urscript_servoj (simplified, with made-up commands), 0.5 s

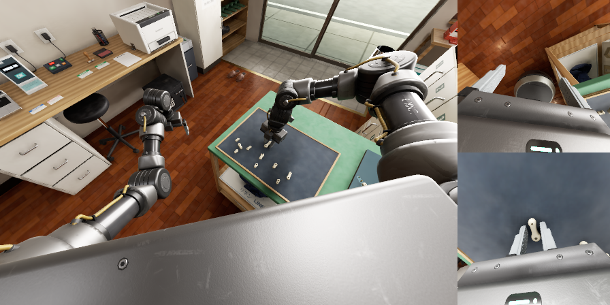R joints 85 37 -117 95 -60 -6 26, 502 -297 23, 0 0 -100, -85 -52 0, 26. L joints 37 -10 1 74 -21 -113 25, 614 154 70, 0 0 -100, 0 -100 0, 110. Torso joints 764. Base. Camera 116 -14 664, 50 -10 -86, -20 -98 0
right: servoj([1.4786, 0.6391, -2.0399, 1.6585, -1.0516, -0.1133, 0.4600])
right: rq_move(195)
left: servoj([0.6544, -0.1668, 0.0095, 1.2894, -0.3596, -1.9728, 0.4280])
left: rq_move(0)
set_torso([0.764])
set_base([0.000, 0.000, 0.0000])

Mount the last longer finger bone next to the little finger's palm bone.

right: servoj([1.4755, 0.6381, -2.0401, 1.6557, -1.0492, -0.1156, 0.4590])
right: rq_move(255)
set_base([0.000, 0.000, 0.0001])
